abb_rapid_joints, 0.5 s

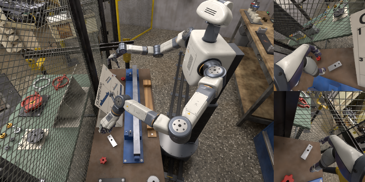R joints 37 31 -21 77 16 -74 38, 672 -380 112, -1 0 -100, 89 -45 -1, 96, tips 15 -11 123, 24 104 125, 7 106 126, -10 40 66, -21 39 59. L joints 70 50 -80 92 41 -77 81, 636 326 168, 0 0 -100, -83 -56 0, 50, tips 15 -15 124, 23 -80 125, 7 -80 125, -10 -40 66, -21 -39 60. Torso joints 835. Base. Camera 485 804 985, -2 -69 -72, -100 2 1
T_ROB_R: MoveAbsJ [36.7,31.0,-21.4,76.6,16.0,-74.4,38.4], vmax, fine, tool0;
T_ROB_R: g_MoveTo 96.0;
T_ROB_R: Set_thumb [15.3,-11.5,123.0];
T_ROB_R: Set_index [23.6,103.6,125.0];
T_ROB_R: Set_middle [6.5,105.5,125.6];
T_ROB_R: Set_ring [-9.7,40.0,66.0];
T_ROB_R: Set_little [-21.1,39.3,59.4];
T_ROB_L: MoveAbsJ [69.6,50.4,-79.7,92.0,40.6,-77.1,80.8], vmax, fine, tool0;
T_ROB_L: g_MoveTo 50.1;
T_ROB_L: Set_thumb [15.3,-14.6,124.2];
T_ROB_L: Set_index [23.3,-79.6,125.4];
T_ROB_L: Set_middle [6.6,-79.7,125.0];
T_ROB_L: Set_ring [-9.6,-40.1,66.5];
T_ROB_L: Set_little [-21.3,-39.1,59.9];
Set_torso [835.3];
Set_base [0.0,0.0,0.0];

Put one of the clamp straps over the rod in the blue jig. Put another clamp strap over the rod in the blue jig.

T_ROB_R: MoveAbsJ [40.0,25.5,-23.4,63.2,10.3,-67.2,41.9], vmax, fine, tool0;
T_ROB_R: g_MoveTo 95.9;
T_ROB_R: Set_thumb [15.2,-11.8,123.7];
T_ROB_R: Set_index [23.6,104.8,124.9];
T_ROB_R: Set_middle [6.5,105.7,125.6];
T_ROB_R: Set_ring [-9.7,40.0,66.1];
T_ROB_R: Set_little [-20.9,39.3,59.5];
T_ROB_L: MoveAbsJ [62.5,47.1,-81.6,85.9,34.0,-69.9,85.1], vmax, fine, tool0;
T_ROB_L: g_MoveTo 49.9;
T_ROB_L: Set_thumb [15.4,-14.3,124.2];
T_ROB_L: Set_index [23.3,-79.7,125.4];
T_ROB_L: Set_middle [6.6,-79.8,125.0];
T_ROB_L: Set_ring [-9.6,-40.5,66.3];
T_ROB_L: Set_little [-21.1,-39.1,60.1];
Set_base [0.0,-0.1,0.0];
